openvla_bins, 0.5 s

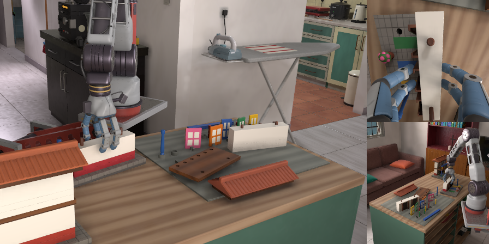R -240 61 1319, -4 94 34, 69 27 -67, 49, tips 18 -33 146, 18 32 147, -18 32 147, -18 -33 146. Base. Camera 603, 5 -94 -34

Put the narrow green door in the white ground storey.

129 113 123 128 128 128 126 128 124 128 128 132 128 128 132 128 128 124 128 128 128 128
